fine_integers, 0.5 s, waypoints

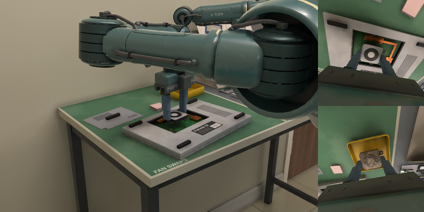R 598 -181 63, 0 0 -100, 0 -100 0, 54. L 428 43 48, 1 -1 -100, 0 -100 1, 54. Base. Camera -198 721 425, 66 -65 -36, -71 -71 -2
59781,-18089,6330,-31386,1,-5,5448,42796,4331,4766,31346,-11,111,5448,0,0,0

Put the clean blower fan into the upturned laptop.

59808,-18111,6314,-31381,10,-10,4964,42742,4377,3893,31347,16,74,4965,2,0,0
